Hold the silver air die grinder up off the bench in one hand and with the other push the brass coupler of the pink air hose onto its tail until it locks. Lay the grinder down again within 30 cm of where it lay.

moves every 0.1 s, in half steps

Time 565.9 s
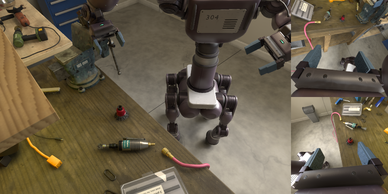C548 R459615427545552427417494445094e495530436 L587612392414550493484486598094e685651414

R500500500500500500460 L500500500500500500460
R503498488501496502460 L492500496499504498460
R511494467503488505460 L481500487496512498460
R520488442506480508500 L464502474493522497460
R524486421507472510461 L454504464490530497464
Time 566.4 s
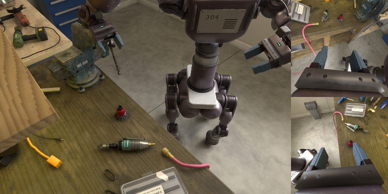C548 R461613420550556434423493437064e500530434 L582612388414551501494489599056e681650411

R526484410508468511500 L446504460488534494500
R524486404509466513500 L442504458488536494500
R522488400509464513500e545520470 L441502459488538494500
R519492400509464513500e531526471 L442504458488538494500
R515496401509464513500e524532468 L442502458487536495500
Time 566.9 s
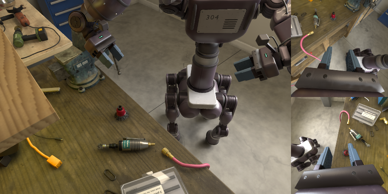C548 R466610395560567456447492416047e512535426 L568613378421557522526499596041e665643401

R512498400509466513500e519540464 L442504458487536495500
R508500398509466513500e506544464 L444504456488536494500
R504504399509466513500e496552464 L443506455488538494500
R500506397508466514500e483554466 L443500455487538495500
R499506400508466514500 L444502456487536495500
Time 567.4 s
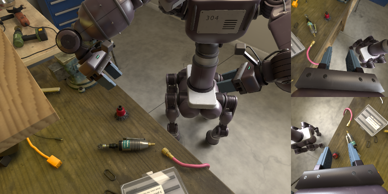C548 R467611369561577481476495403047e513547416 L553614367434564540556507582041e645632393

R499504402508466514500 L447500457488534494500
R498510408508468511500 L451506459488532494500
R496510419507472510500e459580470 L457506464489528495500
R497506441505480507500e463568480 L467504472492522496500
R501500467502488503500 L482500486495512496500
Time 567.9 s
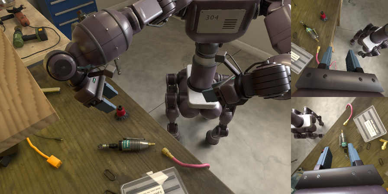C548 R466612350556583499499500400047e504566409 L543615358447569549574510566041e626616390

L493498493497504500500
R499500498 L499502498
L500502500500500500500
L500500500
hold
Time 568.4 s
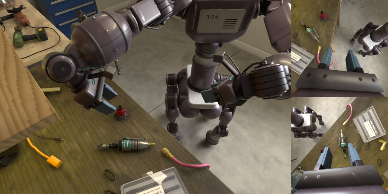C548 R466612348556583501501500400047e502568409 L542615358449570549576510564041e624614391

R500500500
R499504498 L500502500
R499516498e512524486 L500514497e504514492
R500530497503500500500e527550469 L499528496502500499500e510528483
R503550493e536572454 L500546493503500500500e516548471
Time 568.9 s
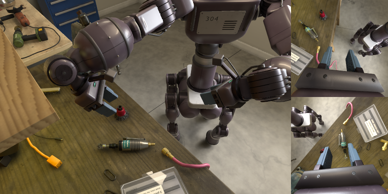C548 R466616348556583501501501400047e504573406 L542619358449570550576509564041e625617389

R500558490503500500500e537570452 L499554491503500500500e522560465
R499562496502500499500e532560455 L499562496503500500500e523570464
R500558500502500499500e525548460 L500558500e522570465
R500552497e522538462 L500552500e517568466
R499548496e520534463 L502548499e516566464
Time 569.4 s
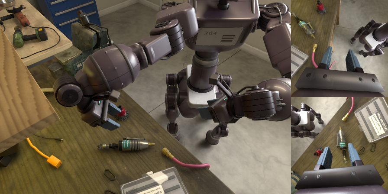C548 R466632347556583502501502400047e512587395 L542634356449569551576509565041e630634381

R499542498e520532463 L500544500502500499500e513564463
R500542500e520534463 L500542500e513562463
R500542500e519534464 L498542501e510564463
R500544500e519536464 L500544500e510566463
R500544500e517536466 L500544500e509568464
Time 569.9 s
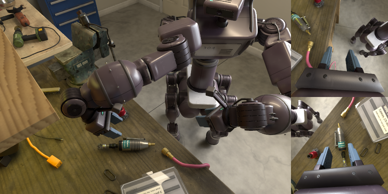C548 R466643347556583503501503400047e517596385 L542645356449569551576508565041e633650371

R500540503e517536468 L501540502e507564465
R500536503e515534470 L500538503e507560468
R500534503e515532472 L500536503498500501500e507556468
R500534503e513532473 L500536503e505556469
R500532503498500501500e513530476 L501534504498500501500e502554469
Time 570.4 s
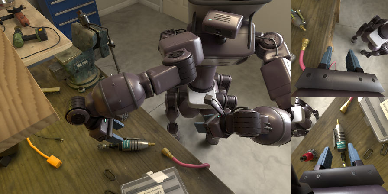C548 R466653347556583503501503400047e521605378 L542655357449570550576509565041e634666363

R500524503497500500500e512526479 L501526504e501548470
R501514504497500500500e510520483 L501516504497500500500e497538472
R501502504497500500500 L501504502496500501500e499518481
R500494503 L500496503e501502492
hold
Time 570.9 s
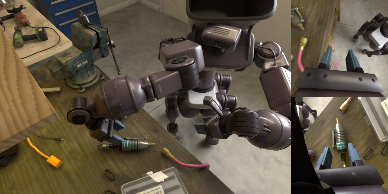C548 R466655348556583500501500400047e523609375 L542657357448571549576511565041e635673357

hold
hold
L500506497
R501504502 L497500500
R503520500 L486502490
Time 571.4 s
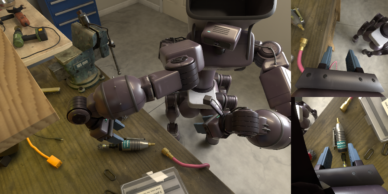C548 R466655349556583500501500400047e523609375 L541657358448571549576511564041e635673358

R504548495 L469508473
R501566492e502530489 L449512456
R503570493e502532489 L435510448500498500500
R503560498e504526492 L426510442
R504554499 L424512439500498500500
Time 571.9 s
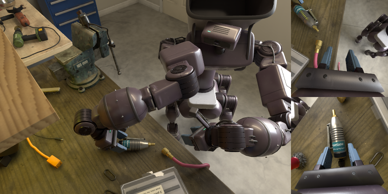C548 R467670347556583501501500400047e523616372 L527659346448570549575510565041e622668358

R503542498498498501500 L427514439500498500500
R503532500 L433510447500496500500
R503516500500500500500 L448508458
L463506470
L483506483
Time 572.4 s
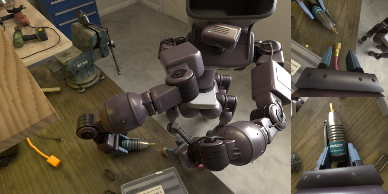C548 R468675347556583501501500400047e523619371 L513662335448570548574510566041e605658361

hold
L499500498
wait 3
R500504500498500501460
R501502502498500501460
R501500502500500500460
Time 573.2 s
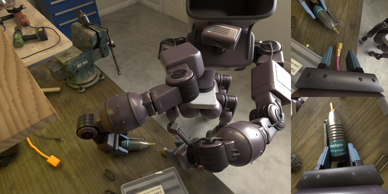C548 R467675347556583501502500400047e523619371 L513662335448570548574510566041e604658361

R502498499 L498502501
R502480499 L490508510502500499500
R502460499497498500490 L478518518502502496500
R501432494494496499490 L470526527504502495500
R502418489492492499490e494452516 L469530532504502495500
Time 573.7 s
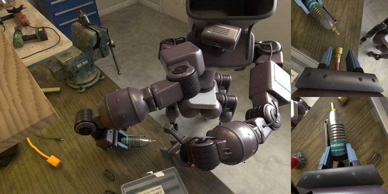C548 R468666347556583500503498400038e524616372 L509665339450571550575507566041e601658362

R506424471487486495500e492458516 L476536525
R512442455481480494500e487468512 L483536517
R513462446481478494500e483482507 L490530507502500499500
R515474450481478494500e481488504 L495524503
R511484460484482494500 L498512501
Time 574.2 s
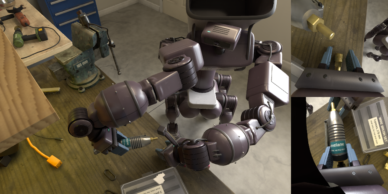C548 R471654335559581498520482404038e521608375 L505672342451571551575505566041e598662364

R507490473488488497500 L500506503
R505496487
R502498496
hold
L500500500
hold
R500498500
hold
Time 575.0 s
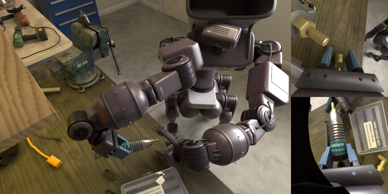C548 R471654333560580497523479405038e520608375 L505673342451571551575505566041e598663364

hold
L500500500500500500460
hold
R500498500500500497500
hold
hold
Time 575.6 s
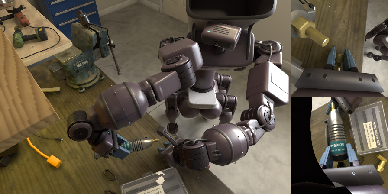C548 R471654333560580497523479405038e520608375 L505673342451571551575505566022e598663364

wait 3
L503492500500496500500
L507478503503490500500
L511462502506482501500
L514452502507474500500
L511452502509468499500
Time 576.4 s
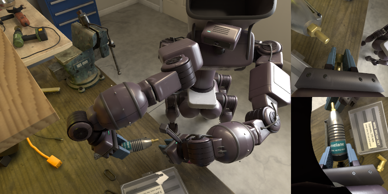C548 R471654332560580497523479405038e520608375 L507667342445569547567503574022e603663362

L508462501510464500500
L506472501510464500500
L507478500509464499500
L504480499509464499500
L504480499509462499500
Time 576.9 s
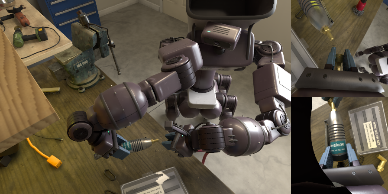C548 R471654332560580497523479405038e520608375 L508659342433566533541496591023e612665360

L504482499510462500500
L504480499510464500500
L504480499509464499500
L504480499509464499500e516500496
L506480501510462497500
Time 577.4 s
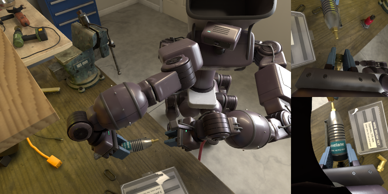C548 R471654332560580497523479405038e520608375 L509654342425564515510488599023e618665358

L506482498512462499500
L499480496509466499500
L487484495507472500500
L473488493506476498500
L467494492506482498500
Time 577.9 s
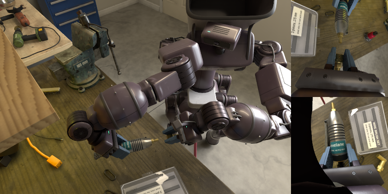C548 R471653333560580497523479405038e520608375 L507651341423564499482480596023e618662358

L473494493504488499500
hold
L497498500500498500500
L501500502
hold
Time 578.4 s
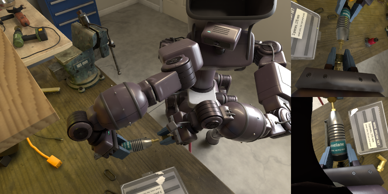C548 R471654332560580497523479405038e520608375 L504650340423564496477479595023e615661358

hold
hold
hold
hold
hold
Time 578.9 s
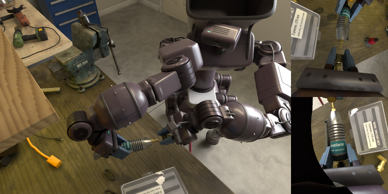C548 R471654332560580497523479405038e520609375 L504650340423564496477479595023e615661358

hold
hold
hold
hold
hold
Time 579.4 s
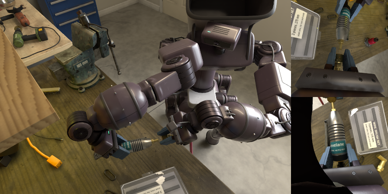C548 R471654332560580497523479405038e520609375 L504650340423564496477479595023e615661358

hold
hold
hold
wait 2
L493500500
L486500498500500497500
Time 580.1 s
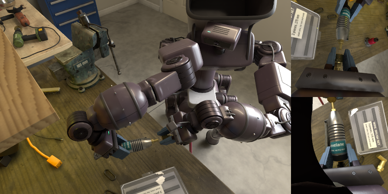C548 R471654332560580497523479405038e520609375 L504650340423564496477479595023e614661358

L480500497
L480498497
L480498497
L479498498
L479500495
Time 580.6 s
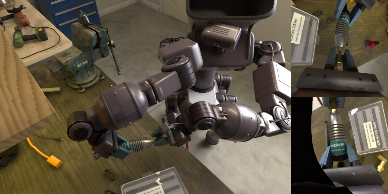C548 R471654332560580497523479405038e520609375 L498650339424565496477479595023e609659359

L479498495
L479498495
R501496502 L479496495
L475498496
L474498494
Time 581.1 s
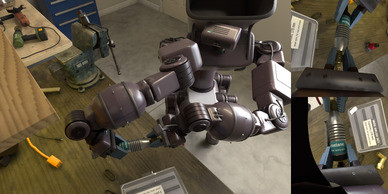C548 R470653332560580496522479405038e518608375 L495650338425566497478479595023e605657360

L475500496
L480500497
L493500500
L501498502
L510498503
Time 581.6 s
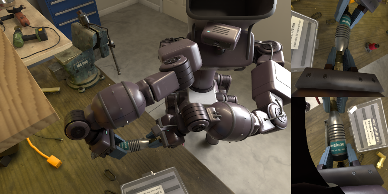C548 R469653332559580495522478405038e519608375 L494651337425566497477479595022e605657360

L513498505
L516498506
L518498504
L512498503
hold
